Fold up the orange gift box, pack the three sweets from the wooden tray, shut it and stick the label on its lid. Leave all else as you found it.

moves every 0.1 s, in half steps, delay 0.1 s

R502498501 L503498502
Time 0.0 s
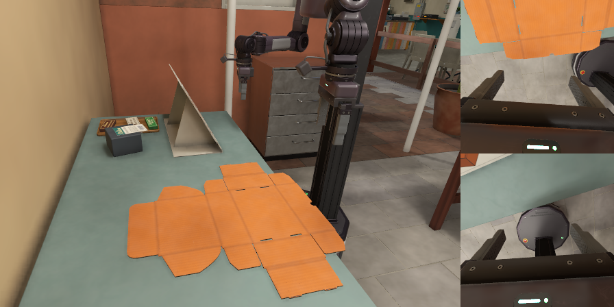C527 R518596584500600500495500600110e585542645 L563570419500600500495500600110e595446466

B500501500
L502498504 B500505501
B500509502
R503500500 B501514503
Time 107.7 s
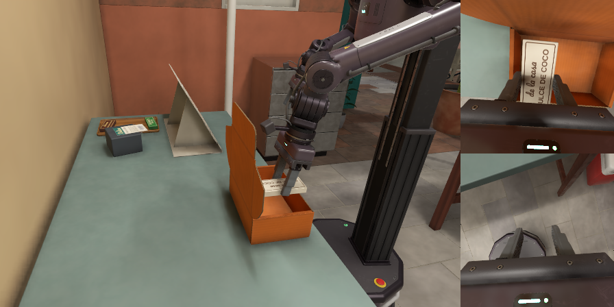C527 R567603574462593498495500600048e650528635 L535606409480598496478500597052e611499396

L494574501
L497568500
L497554500
L500538500
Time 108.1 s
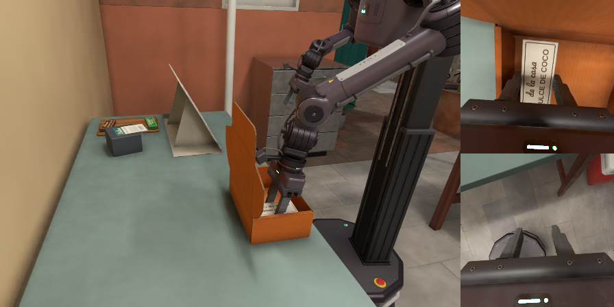C527 R567603574462592498495500600048e650528636 L533624408480598496478500597052e604507401

L502528501
L503522502500500500510
L502512504500500500508
L502502501
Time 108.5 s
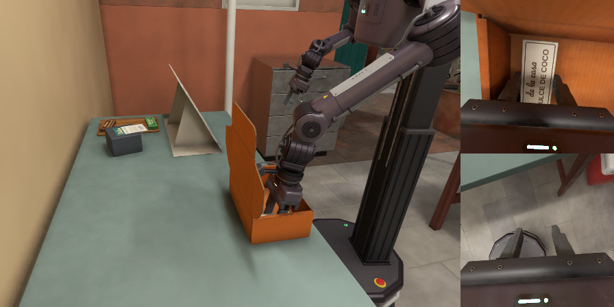C527 R567603575462592498495500600048e650528636 L533632408480598496478500597052e602512404

hold
hold
hold
hold
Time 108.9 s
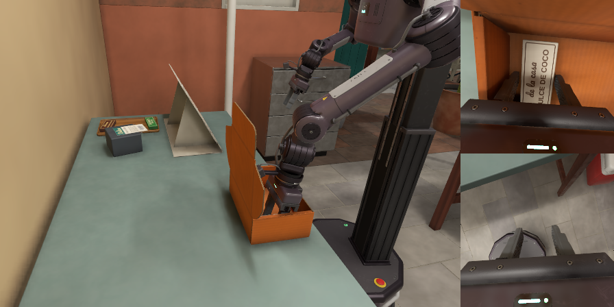C527 R567603575462592498495500600048e650528636 L533632409480598496478500597060e602512405

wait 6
L503462502e504476488
L506428502
L506416502
L508418503500500500496
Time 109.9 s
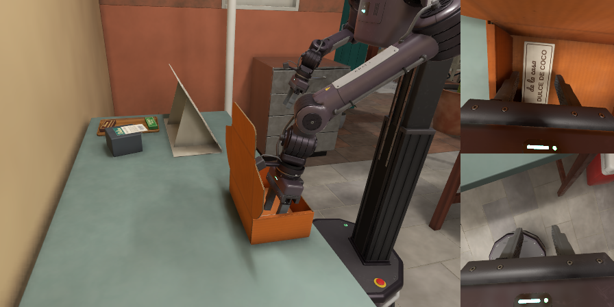C527 R567603575462593498495500600048e650528636 L533624409479598496478500597060e604507401

L512418504
L517416504
L521414508
L527414510500504500500
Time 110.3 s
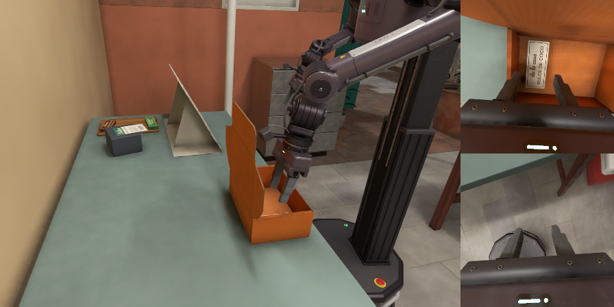C527 R567603575462592498495500600048e650528636 L536606409479598495478500597056e612499396

L525412513499510502500
L516410516500516503500
L509408519500522503500
L505410521501524506500
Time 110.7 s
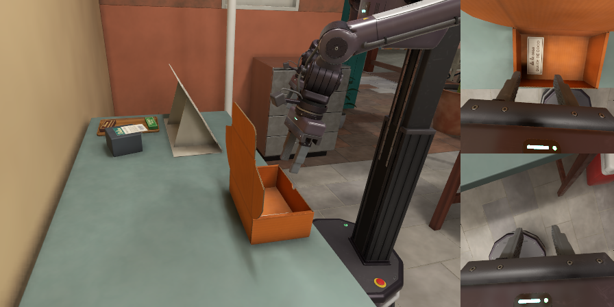C527 R567603575462592498495500600048e650528636 L540586412477597497485500599056e621491392

L502410521501526506500
L502410521501528506500
L501410523500528507500
L503410524500528507500
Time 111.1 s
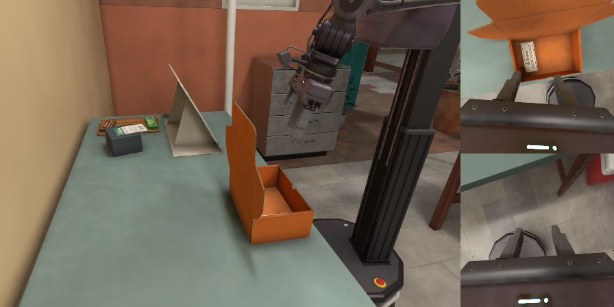C527 R567603575462592498495500600048e650528636 L541566416473596502505499600056e628486391

L504408522501528506500
L503414520501526506500
L502448514500516503500
L501484506
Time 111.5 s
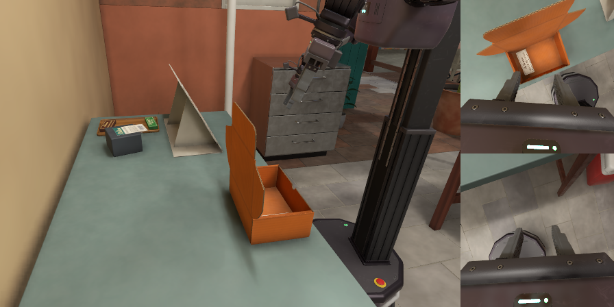C527 R567603575462592498495500600048e650528635 L541546420469595508526500597056e632484391

L499500502500500500500
hold
hold
B503500497
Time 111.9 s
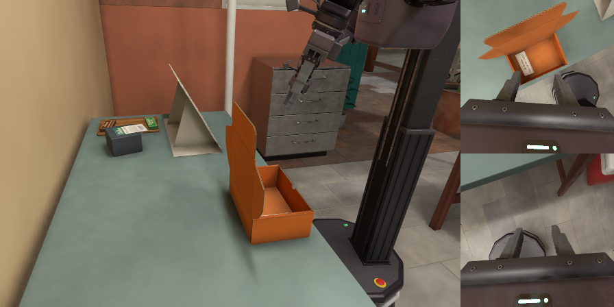C527 R567603575462593498495500600048e650528635 L541544421469595509528500596056e631484391

B509500490
B516500483
B522500477
B528499471
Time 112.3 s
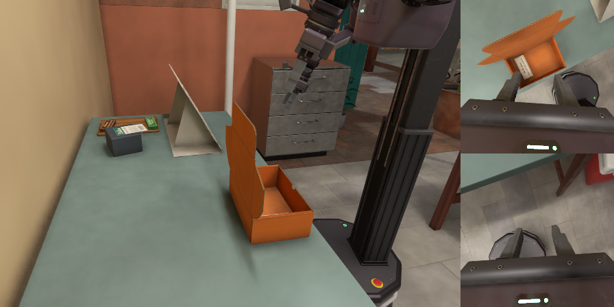C527 R565603577462592499498500600048e649528635 L535544424469594510530500595056e624484391

B534499465
B539499459
B543498455
B546497451
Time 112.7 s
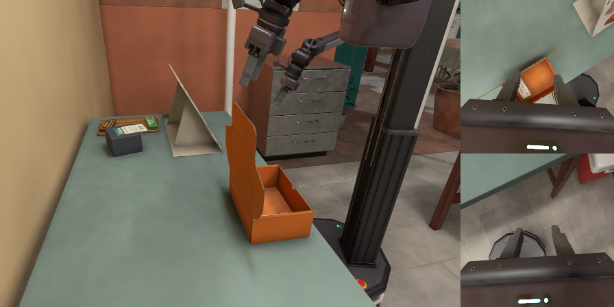C527 R556603585462592503508500600048e646528634 L510545436470595513540500591056e595484395

R503500502 B550497447
B552498444
L503496502 B555497442
B556497441
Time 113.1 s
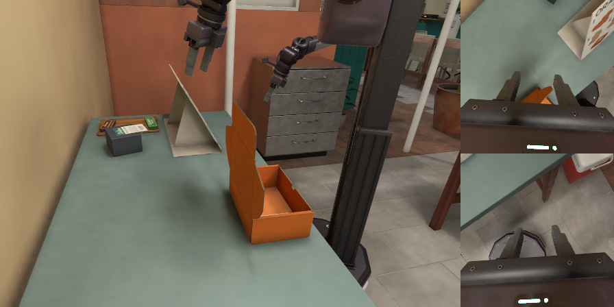C527 R546603600463592509525500597048e643528634 L475545461473595518555500584056e553484406

L503498502 B556497440
B556497440
B555497441
B554497443
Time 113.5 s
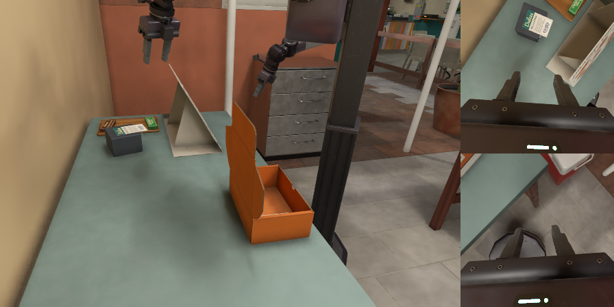C527 R536603619466593516542500591048e638528634 L441545495477595523569500572056e507484427

B551497446
B548498450
B544498453
B540498457
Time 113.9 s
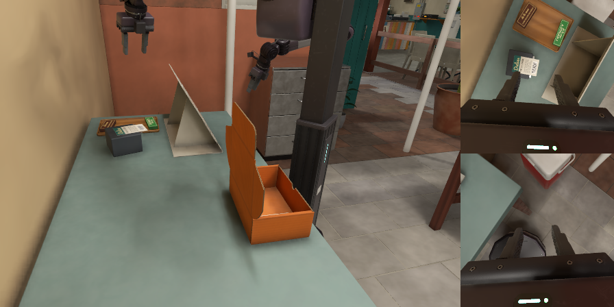C527 R531603638469593522557500582048e634527635 L416545532481595526581500559056e470484453

B535499463
B530500468
B524500474
B518499481
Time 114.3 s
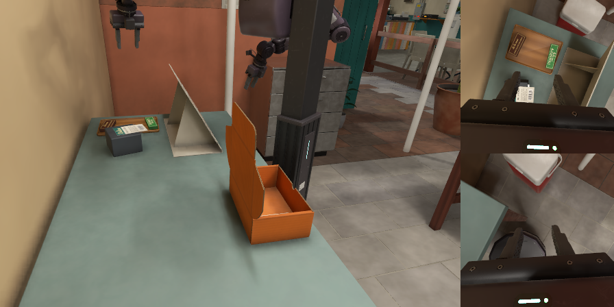C527 R529603651472593525566500575048e632527636 L403545560484595528587500549056e447483474

B512499487
B506500494
hold
hold
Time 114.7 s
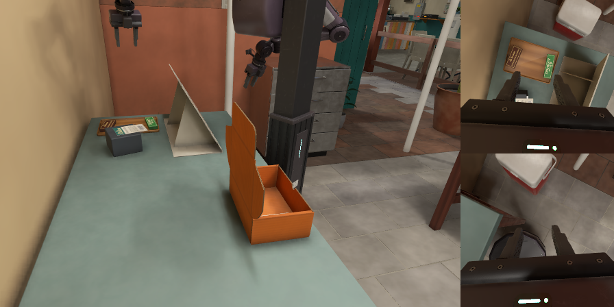C527 R529603656473593526569500572048e631527637 L399544570485595529589500545056e439483483

hold
hold
hold
hold
